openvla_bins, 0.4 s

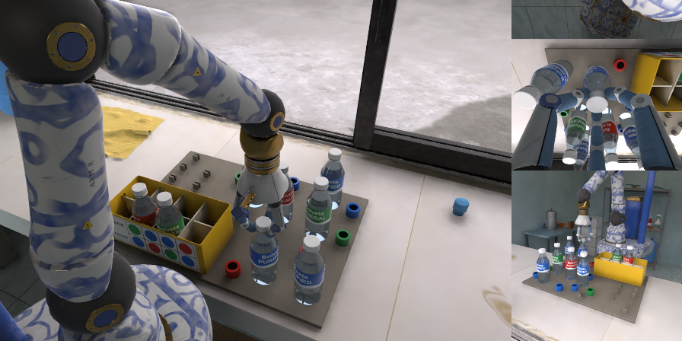R 15 105 780, 3 77 63, -57 -51 65, 25, tips 0 -20 147, 18 11 147, -18 10 147. Base. Camera 748, -3 -78 -63

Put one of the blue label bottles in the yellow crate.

108 87 102 128 128 128 18 128 131 125 123 125 124 133 125 124 128 128 128
